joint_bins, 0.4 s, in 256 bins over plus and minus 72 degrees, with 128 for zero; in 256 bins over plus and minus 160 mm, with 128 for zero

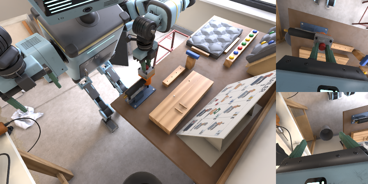R joints 38 132 24 113 -39 97 -147, 340 -344 362, 0 0 -100, 0 100 0, 110. L joints 143 29 -91 117 111 -90 89, 395 80 190, -1 0 -100, 0 100 0, 23. Torso joints 346. Base. Camera 787 -312 768, -45 37 -82, 71 69 -8

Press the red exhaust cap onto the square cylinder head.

128 128 128 128 128 128 128 255 128 128 128 128 128 128 128 92 128 128 128 128
